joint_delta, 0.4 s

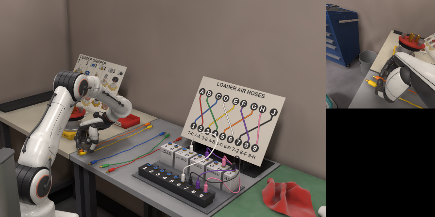R joints 9 41 83 23 82 -108, 639 80 0, -33 19 -92, 49 87 0, 0, tips 25 52 154, 26 79 156, 9 61 98, -14 57 87, -30 57 79. Torso joints 467. Base. Camera -938 -658 890, 91 21 -36, 23 -97 2

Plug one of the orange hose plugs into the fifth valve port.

R501487508497502501500t503522488i504479487m500500493r500501494l500502495 B500500500
